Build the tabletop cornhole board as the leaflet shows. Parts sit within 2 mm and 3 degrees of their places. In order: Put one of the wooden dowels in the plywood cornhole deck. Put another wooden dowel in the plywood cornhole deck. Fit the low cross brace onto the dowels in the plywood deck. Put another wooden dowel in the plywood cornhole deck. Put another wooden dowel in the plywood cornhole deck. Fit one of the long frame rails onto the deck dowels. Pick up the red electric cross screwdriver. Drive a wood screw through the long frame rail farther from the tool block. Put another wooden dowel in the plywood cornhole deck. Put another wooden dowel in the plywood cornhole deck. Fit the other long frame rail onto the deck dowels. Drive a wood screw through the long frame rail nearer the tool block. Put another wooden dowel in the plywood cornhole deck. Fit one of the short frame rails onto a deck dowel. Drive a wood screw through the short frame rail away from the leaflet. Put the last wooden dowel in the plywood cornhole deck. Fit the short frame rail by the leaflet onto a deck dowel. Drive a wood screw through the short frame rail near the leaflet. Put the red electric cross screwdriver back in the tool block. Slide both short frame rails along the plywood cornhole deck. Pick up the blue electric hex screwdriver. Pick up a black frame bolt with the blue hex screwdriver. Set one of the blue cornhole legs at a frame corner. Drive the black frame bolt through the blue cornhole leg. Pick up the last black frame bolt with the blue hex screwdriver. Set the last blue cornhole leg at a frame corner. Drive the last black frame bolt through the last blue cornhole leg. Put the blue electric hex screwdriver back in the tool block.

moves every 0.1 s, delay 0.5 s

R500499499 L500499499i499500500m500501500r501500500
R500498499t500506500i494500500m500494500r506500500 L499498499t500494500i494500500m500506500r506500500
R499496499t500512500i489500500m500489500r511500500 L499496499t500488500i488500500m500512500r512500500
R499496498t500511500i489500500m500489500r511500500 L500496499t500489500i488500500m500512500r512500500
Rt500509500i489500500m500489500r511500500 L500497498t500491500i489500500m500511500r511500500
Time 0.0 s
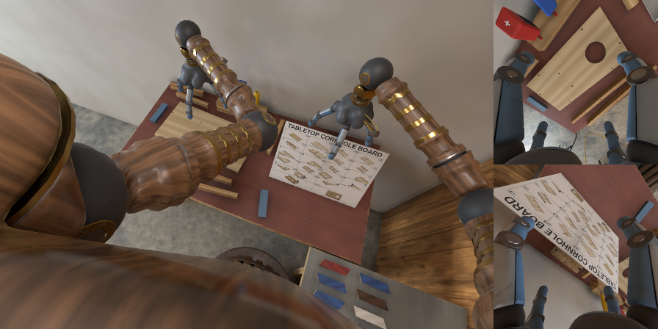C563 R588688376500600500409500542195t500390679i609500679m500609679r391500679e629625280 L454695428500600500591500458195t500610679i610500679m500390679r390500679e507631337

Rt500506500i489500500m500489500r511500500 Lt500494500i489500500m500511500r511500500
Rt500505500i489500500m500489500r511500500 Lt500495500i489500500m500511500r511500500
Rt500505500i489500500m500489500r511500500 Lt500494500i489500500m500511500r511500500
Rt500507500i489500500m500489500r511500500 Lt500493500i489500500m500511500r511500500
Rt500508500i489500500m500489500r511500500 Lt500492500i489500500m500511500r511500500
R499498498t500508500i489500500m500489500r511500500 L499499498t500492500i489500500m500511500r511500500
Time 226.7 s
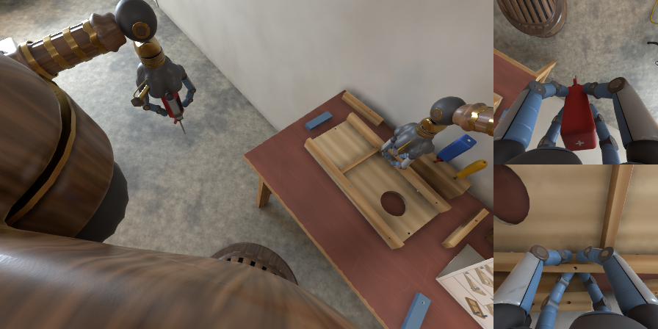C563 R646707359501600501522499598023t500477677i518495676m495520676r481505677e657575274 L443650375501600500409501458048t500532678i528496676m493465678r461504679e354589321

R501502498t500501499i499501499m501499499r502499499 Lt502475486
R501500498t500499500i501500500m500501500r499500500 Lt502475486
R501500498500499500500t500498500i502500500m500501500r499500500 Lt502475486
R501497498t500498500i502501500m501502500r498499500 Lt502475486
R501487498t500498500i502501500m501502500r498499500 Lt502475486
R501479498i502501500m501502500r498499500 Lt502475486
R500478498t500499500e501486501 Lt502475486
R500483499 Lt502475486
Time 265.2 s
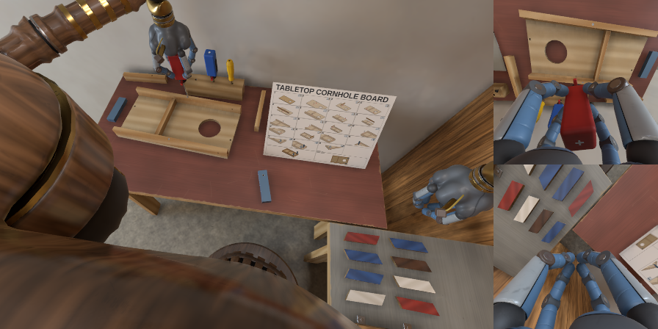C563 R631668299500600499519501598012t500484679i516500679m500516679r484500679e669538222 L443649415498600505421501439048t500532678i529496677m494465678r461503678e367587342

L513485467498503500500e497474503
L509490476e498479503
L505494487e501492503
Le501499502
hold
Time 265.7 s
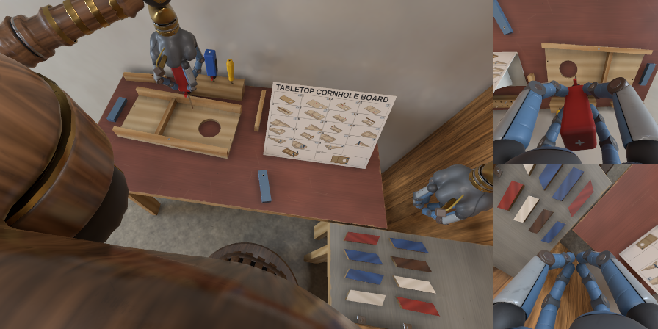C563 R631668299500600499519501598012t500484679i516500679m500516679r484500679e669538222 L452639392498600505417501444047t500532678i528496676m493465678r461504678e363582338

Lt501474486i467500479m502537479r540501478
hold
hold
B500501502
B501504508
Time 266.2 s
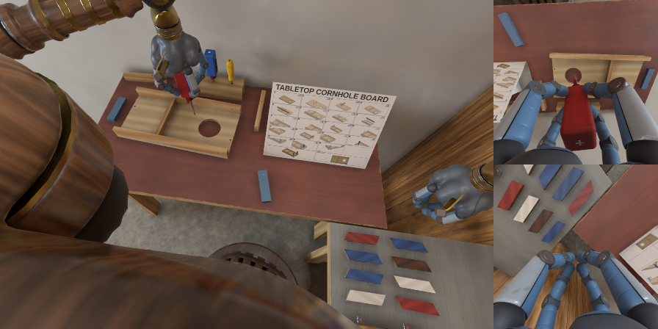C563 R631668299500600499519501598012t500484679i516500679m500516679r484500679e668538222 L455637385498600503417500445047t500532678i528496676m493465678r461504678e362577339

B502508517
B503513526
B504518535
B505522543
B506525550
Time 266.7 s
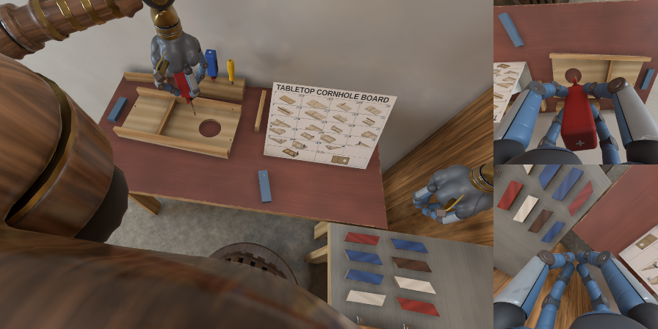C563 R631668299500600500519501598012t500484679i516500679m500516679r484500679e668538223 L454637385498600503417500445047t500532678i528495676m492465678r461504678e361577339

B506528557
B507531563
B507534568
B507536573
B507538576
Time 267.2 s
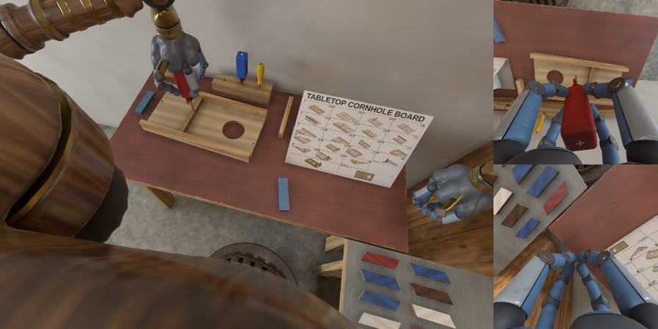C563 R631668299500600500519501598012t500484679i516500679m500516679r484500679e668538222 L454637385498600503417500445047t500532678i528495676m492465678r461504678e361577339

B507539578
Lt501474486m502537479r541501478 B507540579
B508539579
B508538578
B507538576
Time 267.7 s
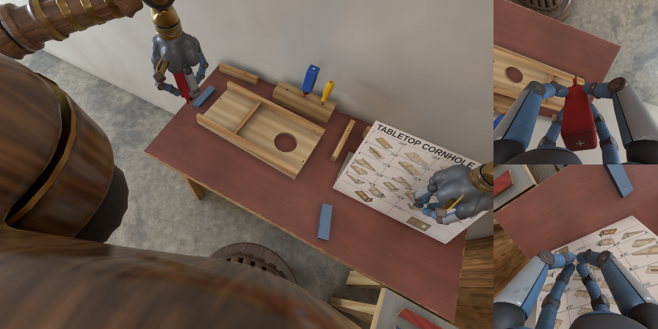C563 R631668299500600499519501598012t500484679i516500679m500516679r484500679e668538222 L454637385498600503417500445047t500532678i528495676m492465678r461504678e361577338

B507537573
B507534569
B506531564
B506529558
B506525552
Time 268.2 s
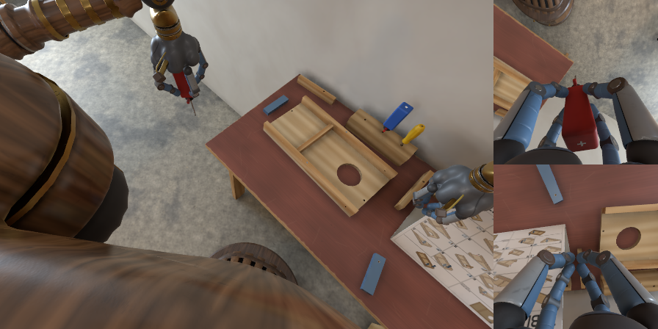C563 R631668299500600499519501598012t500484679i516500679m500516679r484500679e668538222 L454637385498600503417500445047t500532678i527494676m491465677r460505679e361577338

B505521544
B504518536
Lt501474486i469502480m504536480r542499477 B503514528
Lt501475486i471504481 B502509519
B501505510
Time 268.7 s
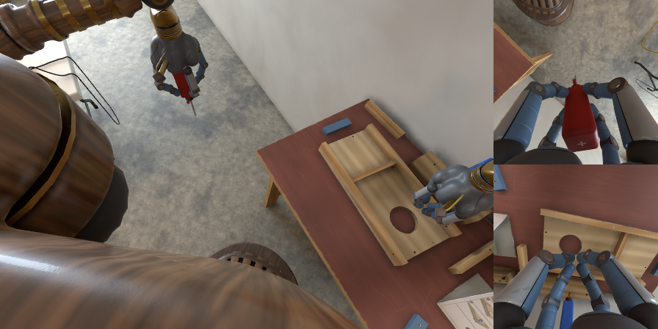C563 R631668299500600499519501598012t500484679i516500679m500516679r484500679e669538222 L455637385499600503417501445047t500532678i527494676m490465677r460505679e362577338

Lt501475486i471506482r543496476
hold
hold
hold
hold
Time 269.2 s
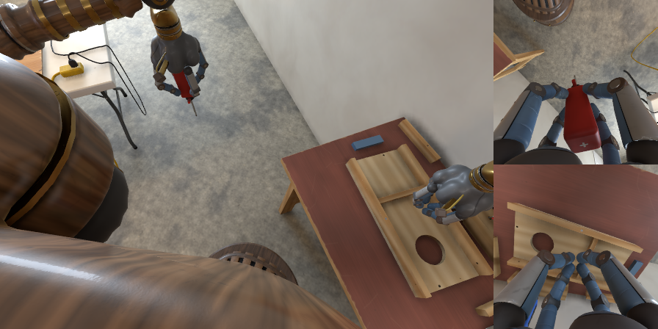C563 R632668299500600499519501598012t500484679i516500679m500516679r484500679e669538222 L455637385499600503417501445046t500532678i525493675m490466677r459507679e362577338

R512499490500501500500t500498500i502500500m500502500r498500500 Lt501475486i472507482m504535481r544495475
R527499479500502500500t500497500i503500500m500503500r497500500
R538499471500502500500e497493467
R543500468500502500500e498502456
R544500468501503500500e497513451
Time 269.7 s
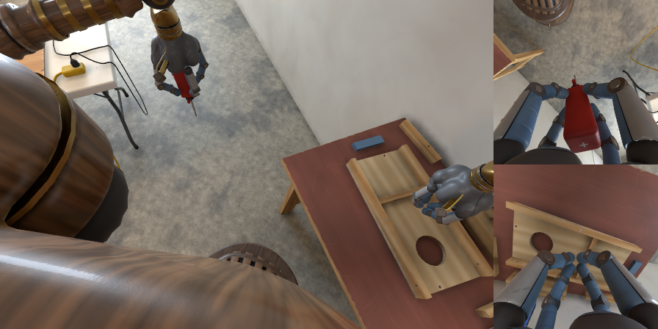C563 R631668299500600499519501598012t500484679i516500679m500516679r484500679e668538222 L454637385498600503417500445046t500532678i526493675m491466677r459507679e362577339

R544500468500503500500
R544500468500503499500 Li471508482m503535481r544495475
R543499468500503499500
R543499468500503499500e492498475
R544499468500503499500e493499480
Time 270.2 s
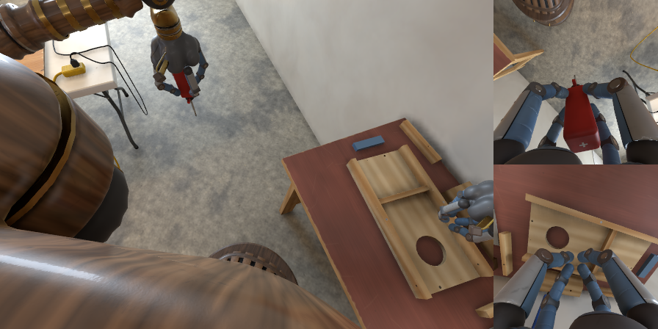C563 R651668285499600500523500597018t500481679i518500679m500519679r481500679e667539200 L454637385498600503417500445046t500532678i526493675m491466677r459506679e362577339

R544499468500502500500e493501480
R543500468500502500500e494504482 Li472509483m502535481r544494475
R543500468500503499500e495505485
R543499469500503499500e496507487
R543499468500503499500e497509489
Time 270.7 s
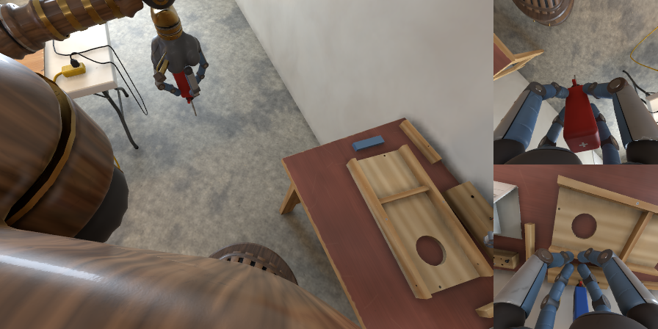C563 R676668267500600500528500596018t500481679i519500679m500519679r481500679e662538182 L455637385498600503417500445046t500532678i526494675m491466677r459506679e362577339

R543499468500503499500e497510489
R542500467500503499500e499511493
R541502466500503499500e500512495 Lm501534481r544493474
R538506464500503499500e499515493
R534509461500503499500e499516493
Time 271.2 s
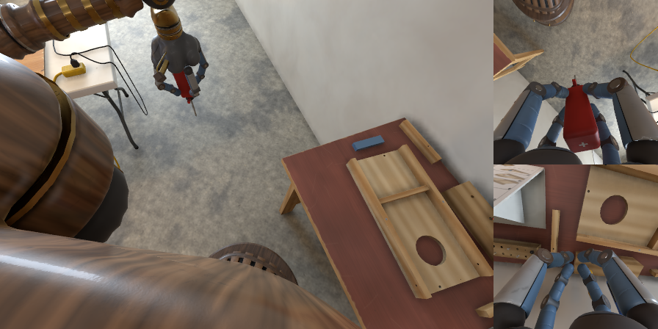C563 R701668250499600500533500594018t500481679i519500679m500519679r481500679e658541173 L455637386498600503417500445046t500532678i526494675m492466677r459506679e362577339

R530513458
R526516456499502499500
R523519456499503499500 Li472510483
R521520456500503499500e497521493
R520521455500503499500e497521494
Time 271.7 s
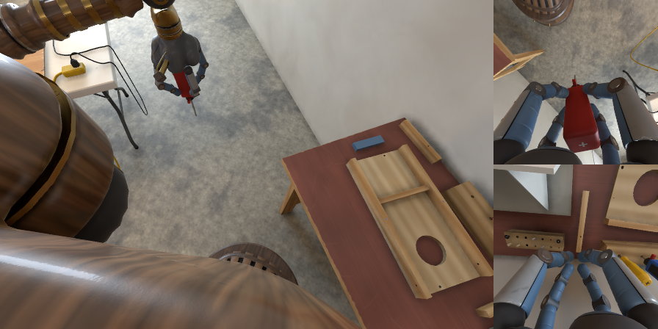C563 R723671230499600500538500592018t500481679i519500679m500519679r481500679e657549167 L455637386498600503417500445046t500532678i526494675m492466677r459506679e362577339

R520521456500503499500e498524497
R519522457499503499500e498524500
R517522460499503499500e500526503 Lt500474486i472510483m500534481r545492473
R512521473e501522506
R505520488
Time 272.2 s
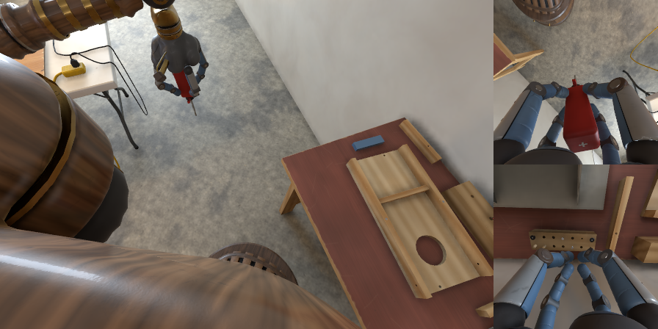C563 R736682205499600501543500590018t500481679i519500679m500519679r481500679e655562163 L455637386498600503417500445046t500532678i526494676m492466677r459506679e362577339

R501512497
hold
hold
hold
Li473511484
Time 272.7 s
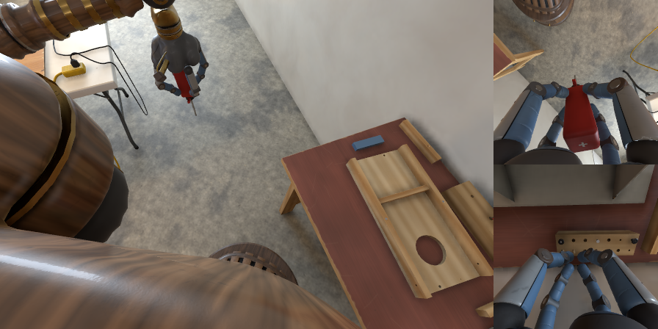C563 R744695188499600501546500589018t500481679i519500679m500519679r481500679e655576165 L454637386498600503417500445046t500532678i526494676m492466677r459505679e361577340

hold
hold
hold
Lm498534482r545492473
R498498500
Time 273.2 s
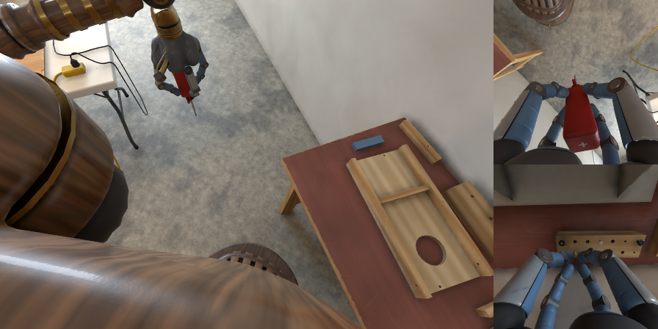C563 R744696188500600500546500589018t500481679i519500679m500519679r481500679e655576165 L455637386498600503417500445046t500532678i526495676m492466677r459505679e362577340

hold
hold
hold
R500506499
R501512499500499499500
R500513500
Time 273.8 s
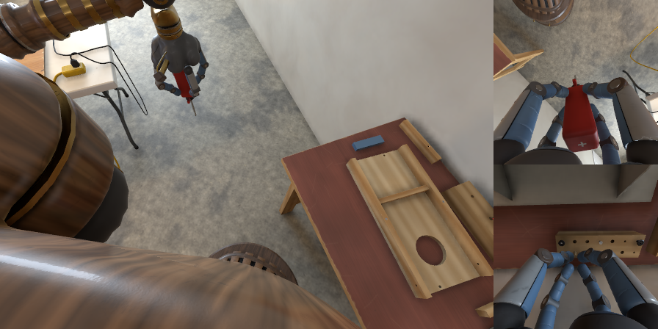C563 R744696188500600500546500589018t500481679i519500679m500519679r481500679e655576164 L455637386498600503417500445046t500532678i527495676m492466678r460505679e362577340

R499511499
R499510500
R499508500
R499504500
hold
R499499499 Li473511484m497534481r545492472
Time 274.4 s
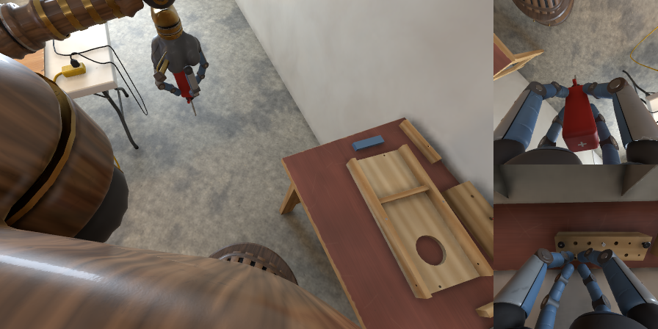C563 R745701188500600500545500589018t500481679i519500679m500519679r481500679e655581166 L455637386498600503417500445046t500532678i527495676m492466678r460505679e362577340

hold
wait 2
Rt500506500i495500500m500495500r505500500
hold
Rt500506500i494500500m500494500r506500500
Rt500506499i494500499m500494499r506500499
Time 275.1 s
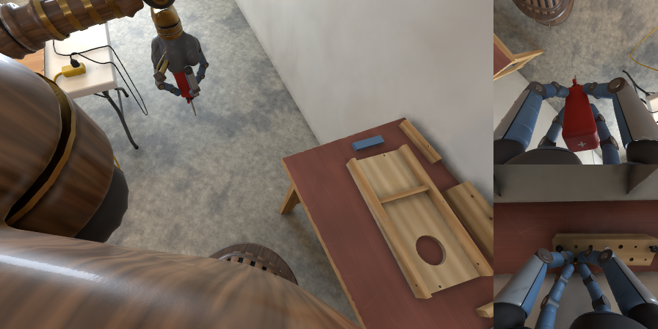C563 R745704188501600500545500589018t500481679i519500679m500519679r481500679e655583167 L455637386498600503417500445046t500532678i527495676m492465678r460505679e362577340

Rt500506500i494500500m500494500r506500500
Rt500501499i494500499m500499499r506500499
Rt500503498i496500497m500496497r504500497 Li474511485m496534481
Rt500505496i493500495m500492495r507500495
hold
hold
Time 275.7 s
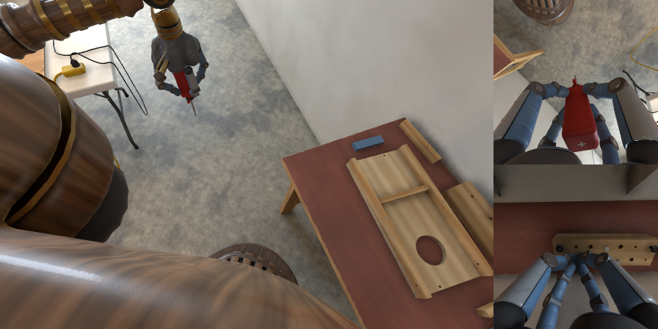C563 R745704188501600500545500589004t500489680i512500680m500513680r487500680e655583167 L455637386498600503417500445046t500532678i527495676m492465678r460505679e362577340

hold
R498489500e502491499
R498478500e501482495
R497466502e499475491
R495458506e497469489
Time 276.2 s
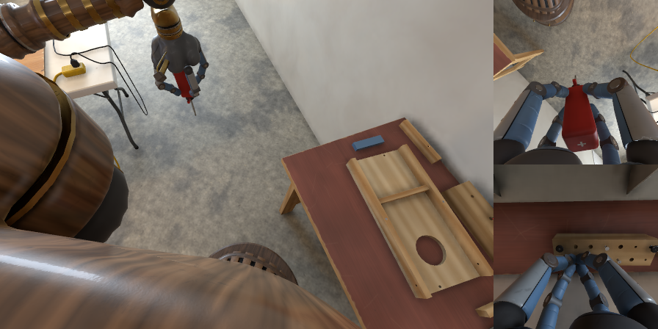C563 R745704188500600500545500589003t500489679i512500679m500512679r488500679e655583167 L455637386498600503417500445046t500532678i527495676m492465678r460505679e362577340

R490456516500499500500e497466490
R483460527500497501500e498465493 Lm495534482
R479464533501496501500e499468497
R478468536501497501500e498470499
R476475540500497501500e500477503
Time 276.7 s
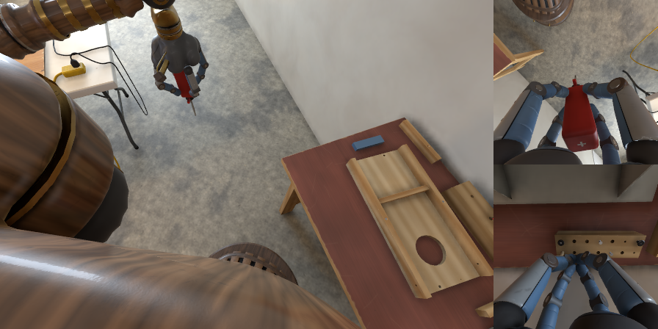C563 R744691189501600500545500589003t500489679i512500679m500512679r488500679e654572163 L454637386498600503417500445046t500532678i527495676m492465678r460505679e361577340

R474483543500496501500e502481507
R473491544501496501500e505486511
R473496545501496500500e507489514
R473499546501497500500e508492516
R473498545500497501500
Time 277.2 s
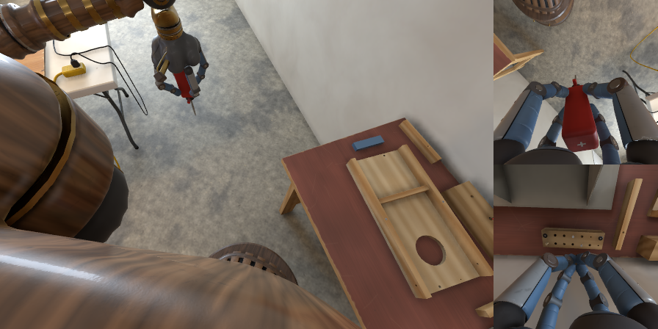C563 R733673208501600499540500592003t500489679i512500679m500512679r488500679e653554161 L455637386498600503417500445046t500532678i527495676m492465678r460505679e362577340

R472499545500496501500
R472499545501497500500e510498521
R473499545501497500500e510497523 Li475511485m494534481r546492471
R473499545500497501500e511497527
R473499545500497501500e511497529
